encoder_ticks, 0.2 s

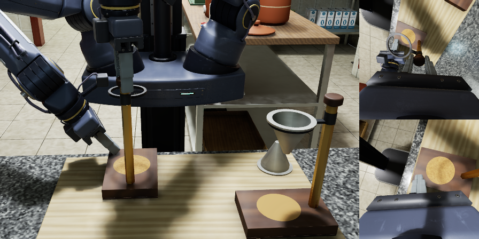R joints 45 58 47 108 -39 47 -86, 392 -128 831, -19 55 -82, 94 33 0, 0. L joints -48 56 -24 62 3 76 137, 506 -85 1030, 0 0 -100, 96 27 0, 28. Torso joints 529. Base. Camera 1166 -36 1271, -90 7 -43, 7 100 1
2562,2711,2584,3281,1605,2581,1074,0,1500,2680,1774,2756,2080,2911,3607,28,529,0,0,2048

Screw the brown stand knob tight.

2559,2715,2575,3282,1598,2576,1077,0,1500,2681,1774,2752,2080,2914,3609,7,529,0,0,2048
